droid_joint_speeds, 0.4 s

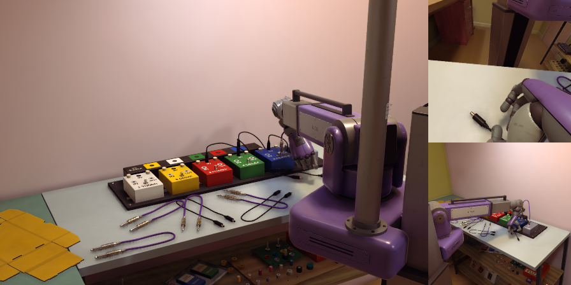R joints 38 81 140 -17 -111 -164, 407 -396 43, -18 -42 -89, -69 70 -19, 10, tips 17 27 104, 17 68 105, 7 36 86, -8 32 78, -18 32 70. Torso joints 649. Base. Camera -507 1215 797, 61 -72 -34, -77 -64 -2

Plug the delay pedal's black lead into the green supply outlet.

[0.00, -0.03, 0.013, -0.06, -0.01, -0.02, 0.90, 0.000, 0.000, 0.000, 0.000, 0.000, 0.000, 0.000, 0.000, 0.000, 0.000, 0.000, 0.000, 0.000, 0.000, 0.000, 0.000, 0.000, 0.000, 0.000]
